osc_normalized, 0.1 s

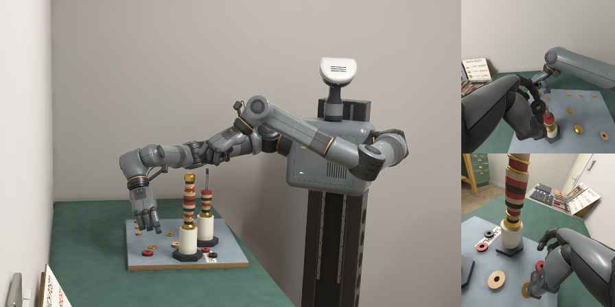R 664 -348 82, -19 22 -96, 85 52 -5, 28, tips 17 16 108, 27 77 109, 6 44 74, -13 40 67. L 524 -237 274, -25 -35 -90, -89 45 7, 17, tips 16 -23 108, 26 -68 109, 6 -45 65, -13 -42 58. Camera 2174 550 648, -90 -40 -18, -41 91 4

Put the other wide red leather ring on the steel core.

[0.050, -0.016, -0.090, -0.028, -0.025, -0.007, 0.42, 0.000, 0.000, 0.000, 0.000, 0.000, 0.000, 0.000, 0.000, 0.000, 0.000, 0.000, 0.000, -0.004, -0.025, -0.032, 0.000, 0.000, 0.000, 0.73, 0.000, 0.000, 0.000, 0.000, 0.000, 0.000, 0.000, 0.000, 0.000, 0.000, 0.000, 0.000]
